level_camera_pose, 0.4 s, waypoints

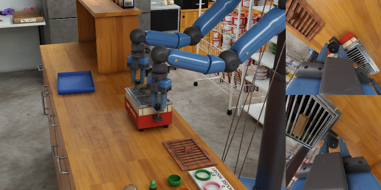R -24 696 1760, 0 100 0, -93 0 38, 36. L 67 695 1478, 0 100 0, -82 0 58, 36. Base. Camera 839, 0 40 92, 100 0 0
R494674690500600500407500538036 L517674620500600500418500558036 B500500500

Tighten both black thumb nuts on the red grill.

R494674690500600500416500445036 L517674620500600500406500465036
